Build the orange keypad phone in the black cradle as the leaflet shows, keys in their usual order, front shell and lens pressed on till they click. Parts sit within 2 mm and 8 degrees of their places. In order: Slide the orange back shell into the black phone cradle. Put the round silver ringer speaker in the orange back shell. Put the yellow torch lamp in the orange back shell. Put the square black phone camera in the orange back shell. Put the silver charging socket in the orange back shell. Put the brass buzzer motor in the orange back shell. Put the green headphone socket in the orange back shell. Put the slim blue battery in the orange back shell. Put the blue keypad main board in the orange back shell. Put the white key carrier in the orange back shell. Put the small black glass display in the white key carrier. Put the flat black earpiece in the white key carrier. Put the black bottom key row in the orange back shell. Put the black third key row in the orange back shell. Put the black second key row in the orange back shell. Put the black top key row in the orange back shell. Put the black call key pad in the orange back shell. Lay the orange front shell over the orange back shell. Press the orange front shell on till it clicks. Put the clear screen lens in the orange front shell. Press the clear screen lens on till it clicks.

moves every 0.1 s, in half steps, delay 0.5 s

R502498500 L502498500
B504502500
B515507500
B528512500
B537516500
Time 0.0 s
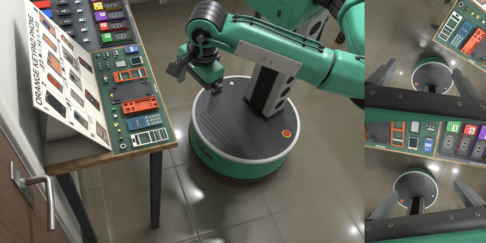C553 R488666498500600501439500580110e461626586 L520665391500600499439501579110e610625370

B540518501
B537517501
B527512500
B514506500
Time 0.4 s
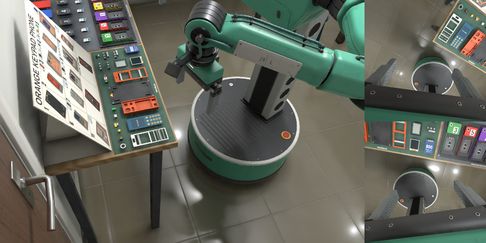C553 R487665495500600500440500580110e459626583 L519664388500600499439501579110e609625368

hold
hold
hold
hold
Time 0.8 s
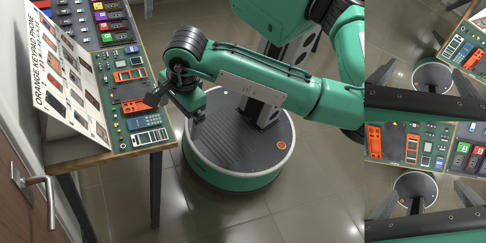C553 R477666477500600501439499580110e451626567 L510666370500600500439500579110e601625353

hold
hold
hold
hold
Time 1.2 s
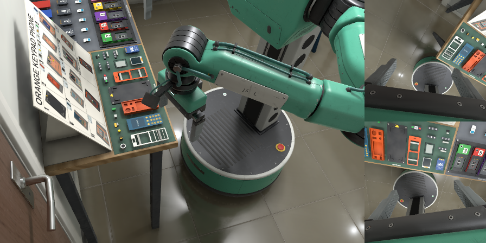C553 R477666477500600500439500580110e449625564 L510664371500600499439501579110e600624349

hold
hold
hold
hold
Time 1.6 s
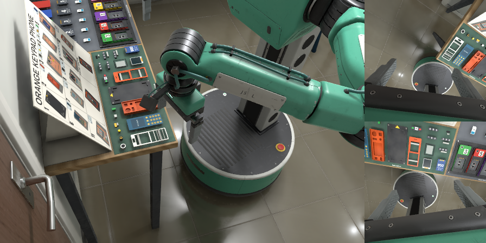C553 R477666476500600501439500580110e449626564 L509665370500600499439501579110e599625349

R502500502
hold
hold
R502498500
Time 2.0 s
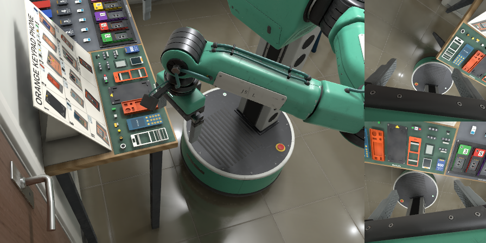C553 R477666477500600501439500580110e449626564 L509665370500600499439501579110e599625349

hold
hold
R504496501
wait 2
R502498498500500500460 L506498503
R502498488500502500460 L519498509
R504498472500504500460 L534498514
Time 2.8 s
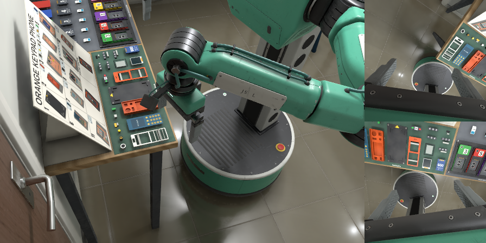C553 R477666477500600501439500580110e449626564 L509665370500600499439501579110e599625349

R508498451500506500500 L555498521
R509498433500508500500 L572498528
R511500419500510502500 L584498534
R511500409500510502500 L589496537e568500493
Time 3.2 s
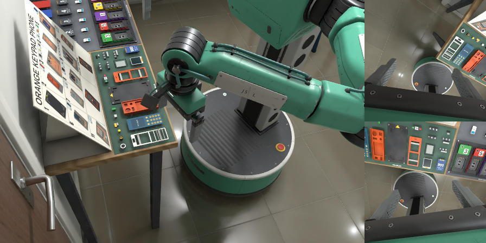C553 R477666476500600501440500580093e449625564 L510665370500600499439501579110e599625349

R511502407500508502500 L591496539e570500495
R511508409500510502500 L591496539e567500499
R510526416498510500500 L591498539
R508546424498510500500 L589498539
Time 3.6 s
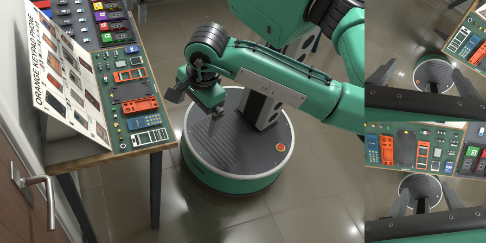C553 R478666464500600501444500583064e448625553 L522665375500600499439501579110e608626347

R506564438498508502500 L579498535
R504576450498508502500 L566496531
R504586464498510500500e506536462 L549496524
R502590474498510500500e505538470 L534498518
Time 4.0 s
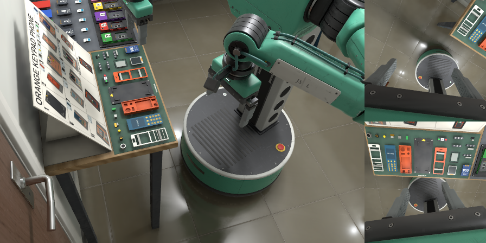C553 R481667444500600501450499587064e448623533 L541665383500600499439501579110e624626346

R501590484500508502500e504544476 L517498509
R500592490500508502500 L505498505
R501594494498510500500
R501590496498510500500
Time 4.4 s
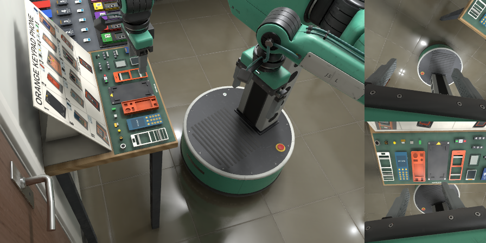C553 R482682431500600501456499590064e450629519 L557665389499600499439500579110e637627347

R500578500498508500500
R502560502498508500500
R501542504500508500500
R500524502500506502500
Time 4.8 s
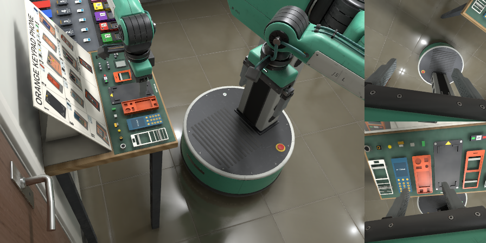C553 R482702426500600501462499593064e451638514 L561665391500600499439500579110e641628348

hold
R502500502
hold
R500498502
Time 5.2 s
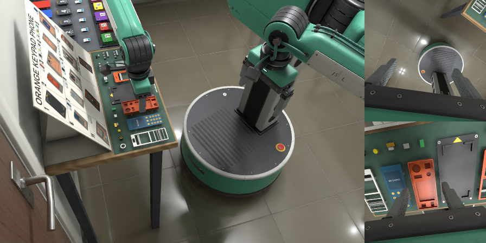C553 R482718426500600501469499595064e451648513 L561665391500600499439500579110e641628348

hold
hold
hold
hold
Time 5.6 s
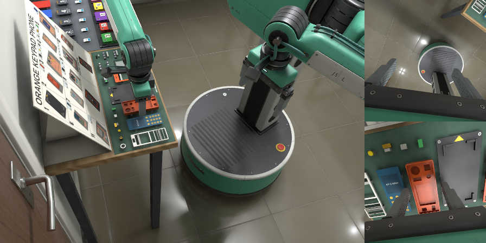C553 R482720426499600501471499596064e452649512 L561665391500600499439500579110e641628348

L501496504
R499498504 L501496506
L501496506
R499498504
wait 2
R502500500
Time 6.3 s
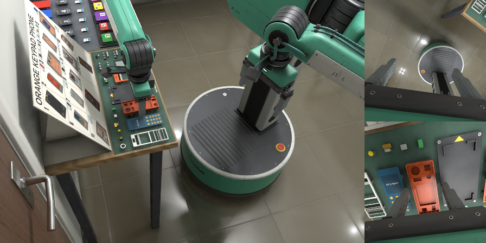C553 R482720426499600501471499596064e452649512 L561665391500600499439500579110e641628348

R504500501500500500482
R504500501
hold
hold
hold
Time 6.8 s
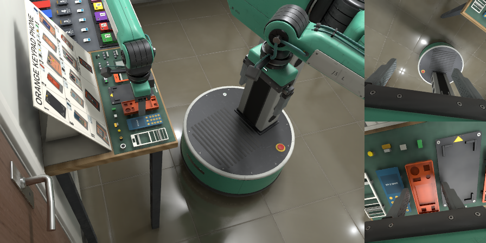C553 R482720426499600501471499596064e451649513 L561665391500600499439500579110e640628348

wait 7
R502490502
R499482506
R490480523
R479484541
R471492556
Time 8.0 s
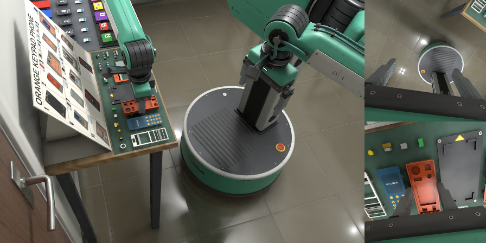C553 R483721426499600501471499596047e452649512 L561665391500600499439500579110e641628348

R468498562
R473504556
R479508543
R490510525
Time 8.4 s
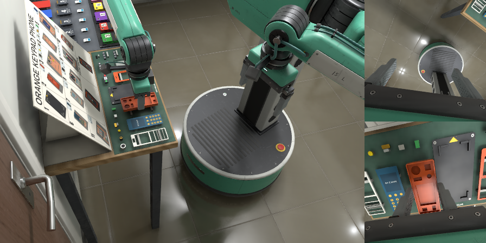C553 R481718428499600501471499596047e451648514 L561665391500600500439500579110e641628348

R496510510
R500506502
hold
hold
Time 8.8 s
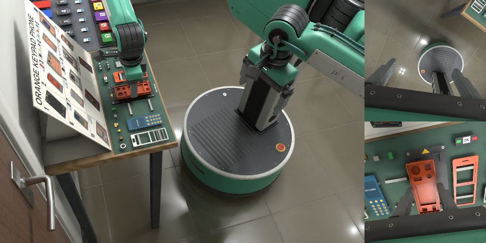C553 R475718440499600500471499596047e448647527 L561665391500600499439500579110e641628348

hold
hold
hold
hold
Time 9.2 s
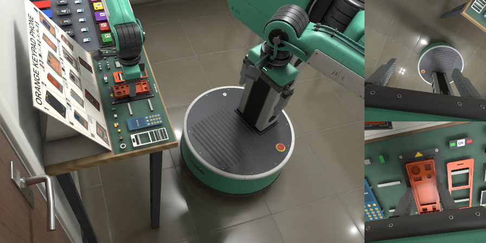C553 R474720442499600501471499596047e447648530 L561665391500600499439500579110e641628348

hold
hold
hold
hold
hold
hold
R500500500
R500504502
R500508502
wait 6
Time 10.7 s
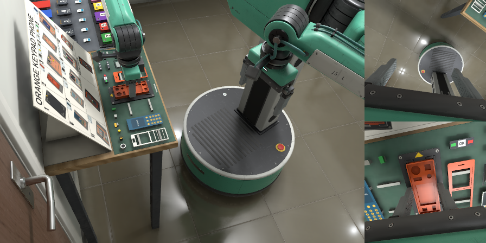C553 R474721442499600501471499596047e447649529 L561665391500600499439500579110e640628348

hold
R502498502500500500505
hold
hold
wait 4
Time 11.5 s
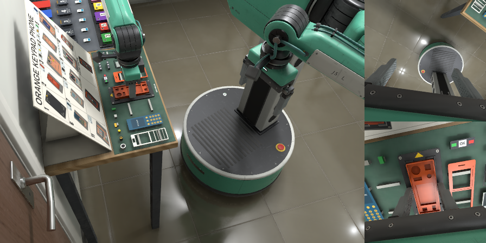C553 R474721442499600501471499596052e447649529 L561665391500600499439500579110e640628348

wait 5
R500488500
R501478494
R501478472
R499484445500500500473
R498492423
R498496411e524500413
R501498407e529498411
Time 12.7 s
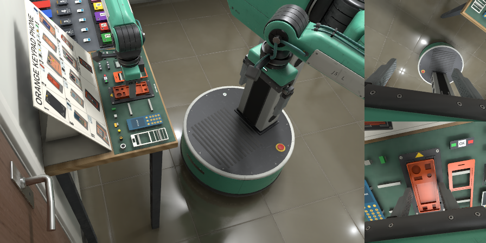C553 R474720441499600501471499596052e447649529 L561665391500600499439500579110e640628348

R499498407
R499500407
R497496406498500502500
R499498407
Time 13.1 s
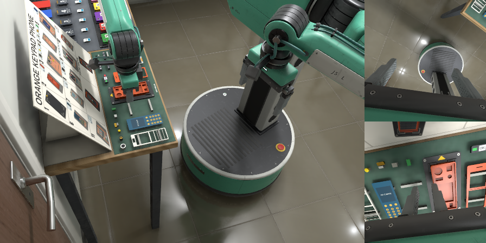C553 R473717428500600501471499596025e449648519 L561665391500600499439501579110e640628348

R499500409
R498508425
R498516447497500504500
R498520475
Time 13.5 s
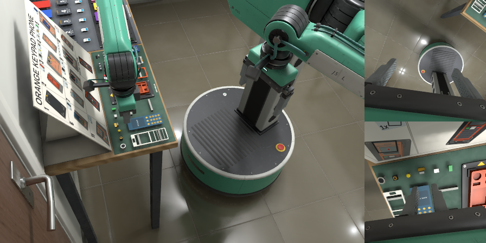C553 R474717407500600502471499596025e456648500 L561665391500600499439501579110e641628348

R499516494
R500508502500500500500
hold
hold
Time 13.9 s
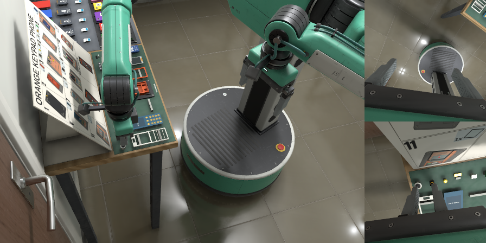C553 R474719389500600501471499596025e467650483 L561665391500600499439500579110e640628348

hold
hold
hold
hold
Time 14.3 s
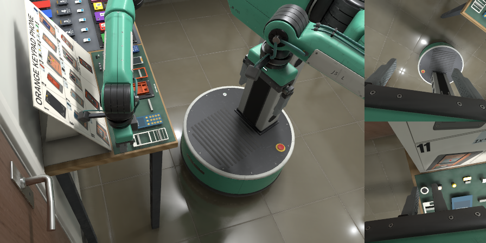C553 R473722387500600501471499596025e471652479 L561665391500600499439501579110e640627348

hold
R502498500
R502500500500500500488
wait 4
R502500502
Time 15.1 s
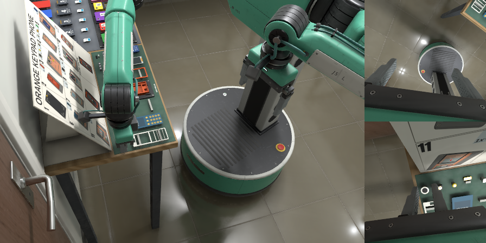C553 R474722387499600501471499596025e471652479 L561665391500600499439500579110e640628348

R502502502
hold
hold
L500498502
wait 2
R499492504
R499482508
R496474528
R494476550
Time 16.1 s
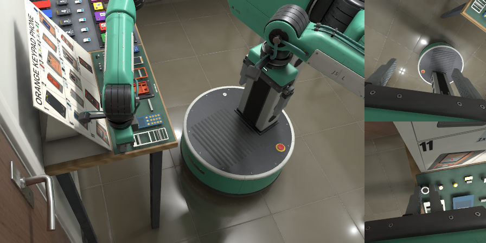C553 R474722387499600501471499596015e471652479 L561665391500600499439500579110e640628348

R488484573
R486492585
R486496589
R486498589
R485498591
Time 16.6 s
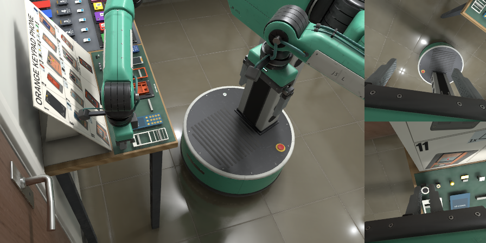C553 R473719389499600501471498596015e469650481 L561665391500600500439500579110e640628348

R485500591
R485500591
R488500587
R488502573
